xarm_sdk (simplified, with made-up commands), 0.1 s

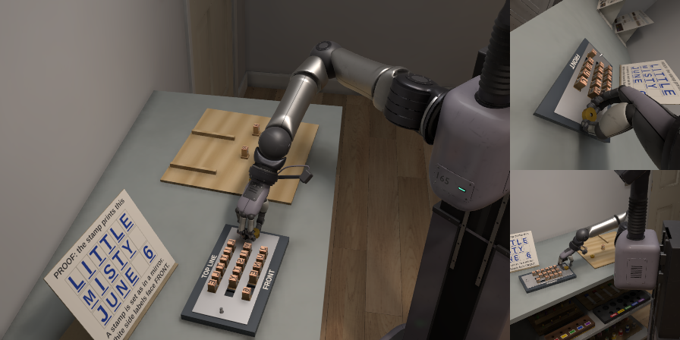R 387 -290 35, -1 0 -100, 97 26 -1, 19, tips 12 25 103, 21 56 105, 5 56 105, -8 36 48. Base. Camera 1001 448 935, -51 -61 -61, -77 64 0
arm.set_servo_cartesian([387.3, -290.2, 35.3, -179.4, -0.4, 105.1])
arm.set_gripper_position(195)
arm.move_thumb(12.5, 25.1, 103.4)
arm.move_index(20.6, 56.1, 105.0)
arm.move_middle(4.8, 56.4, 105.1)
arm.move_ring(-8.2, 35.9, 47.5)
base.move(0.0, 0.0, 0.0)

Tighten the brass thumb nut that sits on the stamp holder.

arm.set_servo_cartesian([387.1, -289.2, 35.6, -179.7, -0.2, 78.5])
arm.set_gripper_position(39)
arm.move_thumb(13.6, 35.2, 100.4)
arm.move_index(19.1, 48.2, 102.9)
arm.move_middle(5.0, 49.0, 102.3)
arm.move_ring(-8.2, 35.5, 47.8)
base.move(-0.1, 0.0, 0.0)
